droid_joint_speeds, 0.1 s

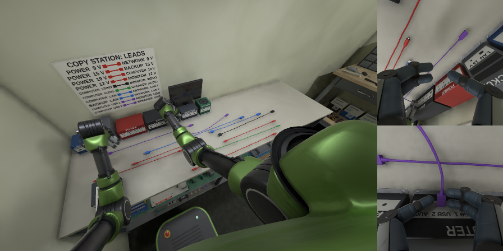R joints -10 39 63 -39 -95 -93, 720 -181 888, 11 4 -99, -15 99 2, 21, tips 0 -19 130, 12 18 131, -12 18 131. L joints -4 23 110 -18 -93 -146, 626 202 993, 12 -12 -99, 83 55 3, 25, tips 0 22 130, 12 -20 131, -12 -20 131. Torso joints 600. Base. Head -24 50. Camera 106 -31 1601, 58 -26 -77, -41 -91 0

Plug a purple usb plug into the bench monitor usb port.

[-0.02, -0.17, 0.84, -0.12, -0.44, -0.37, 0.85, 0.000, 0.000, 0.000, 0.000, 0.000, 0.000, 0.000, 0.000, 0.000, -0.43, 0.17, -0.47, 0.11, 0.28, -0.39, 0.80, 0.000, 0.000, 0.000, 0.000, 0.000, 0.000, 0.000, 0.000, 0.000, 0.000, 0.000, 0.000, 0.00, 0.00, 0.00]
